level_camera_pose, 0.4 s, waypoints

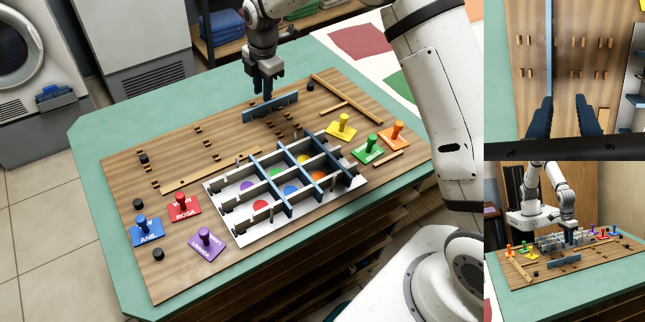R 26 603 735, 0 100 0, 58 0 -82, 28. Base. Camera 719, -4 77 64, 100 5 0
R506651434500600500558500418028 B500500500

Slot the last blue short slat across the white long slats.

R506659440500600501548501412028
